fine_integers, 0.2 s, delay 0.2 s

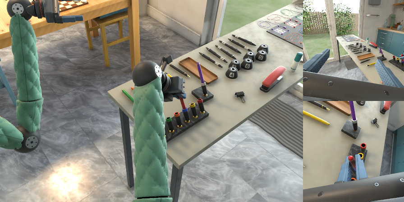R 905 -179 106, 67 -6 -74, 45 -76 47, 11. L 782 287 291, 91 -41 -7, -42 -88 -22, 110. Camera 396 -661 762, 44 56 -70, 79 -61 0
90488,-17928,10630,25260,8937,9514,1105,78182,28723,29064,20890,-7072,20412,11000

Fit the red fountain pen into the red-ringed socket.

90485,-16198,13494,25263,8933,9514,701,78197,28713,29057,20876,-7062,20423,11000
